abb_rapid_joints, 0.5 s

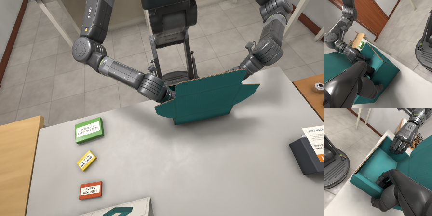R joints 54 32 -66 85 79 -71 -46, 453 -100 827, -1 -17 -99, 0 99 -17, 40, tips 15 22 124, 21 77 125, 4 77 125, -12 73 122, -28 72 109. L joints 35 37 -43 96 81 -69 -72, 439 118 842, 24 -10 -97, 20 98 -5, 3, tips 15 -37 124, 19 -56 125, 5 -54 125, -12 -52 122, -27 -52 109. Torso joints 333. Base. Camera 797 -138 1467, -49 -2 -87, 18 98 -12
T_ROB_R: MoveAbsJ [54.0,31.6,-65.5,85.3,78.9,-71.0,-46.3], vmax, fine, tool0;
T_ROB_R: g_MoveTo 40.1;
T_ROB_R: Set_thumb [15.0,22.0,124.4];
T_ROB_R: Set_index [20.8,77.0,125.5];
T_ROB_R: Set_middle [4.0,77.1,125.3];
T_ROB_R: Set_ring [-12.3,73.4,121.8];
T_ROB_R: Set_little [-28.1,72.4,109.3];
T_ROB_L: MoveAbsJ [35.4,37.0,-43.2,95.9,80.6,-69.1,-72.0], vmax, fine, tool0;
T_ROB_L: g_MoveTo 3.3;
T_ROB_L: Set_thumb [15.1,-37.0,123.7];
T_ROB_L: Set_index [18.7,-56.2,124.9];
T_ROB_L: Set_middle [4.9,-54.3,124.9];
T_ROB_L: Set_ring [-12.3,-51.9,121.9];
T_ROB_L: Set_little [-27.5,-52.4,109.2];
Set_torso [333.1];
Set_base [0.0,0.0,0.0];

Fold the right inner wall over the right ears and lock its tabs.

T_ROB_R: MoveAbsJ [51.3,33.9,-62.9,85.5,82.4,-68.0,-50.0], vmax, fine, tool0;
T_ROB_R: g_MoveTo 14.8;
T_ROB_R: Set_thumb [15.3,30.2,122.7];
T_ROB_R: Set_index [20.8,69.8,124.6];
T_ROB_R: Set_middle [4.0,72.5,124.3];
T_ROB_R: Set_ring [-12.7,71.4,121.8];
T_ROB_R: Set_little [-27.6,70.7,109.3];
T_ROB_L: MoveAbsJ [35.4,37.1,-43.1,96.0,80.6,-69.1,-71.9], vmax, fine, tool0;
T_ROB_L: g_MoveTo 0.0;
T_ROB_L: Set_thumb [15.6,-66.2,109.8];
T_ROB_L: Set_index [19.5,-40.0,117.8];
T_ROB_L: Set_middle [5.0,-45.0,119.9];
T_ROB_L: Set_ring [-11.8,-48.0,120.2];
